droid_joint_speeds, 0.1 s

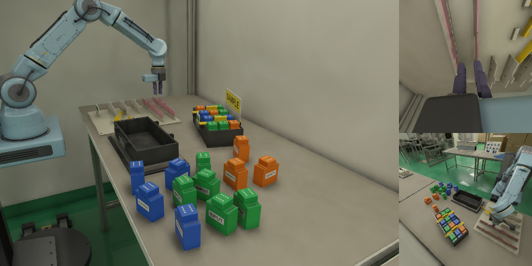R joints -11 41 -10 87 -9 62 65, 632 45 119, -1 -1 -100, -99 -12 1, 15. Torso joints 530. Base. Camera 166 -1209 441, 45 81 -38, 88 -48 1

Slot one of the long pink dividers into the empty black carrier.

[-0.19, 0.40, -0.12, -0.63, 0.02, 0.34, 0.45, 0.80, 0.000, 0.000, 0.000, 0.00]
